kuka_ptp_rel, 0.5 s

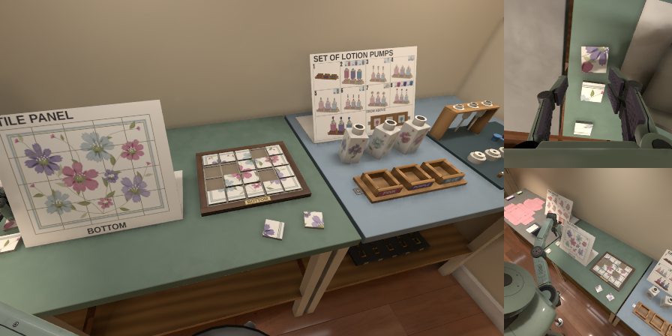R joints -68 99 87 42 85 99 16, 695 499 65, -1 -2 -100, 17 -99 2, 62. Torso joints 597. Base. Camera 237 -19 513, 72 -17 -68, -23 -97 0

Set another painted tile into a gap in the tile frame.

PTP_REL {A1 2.91, A2 -0.84, A3 0.72, A4 -2.85, A5 0.66, A6 -0.92, A7 0.64}
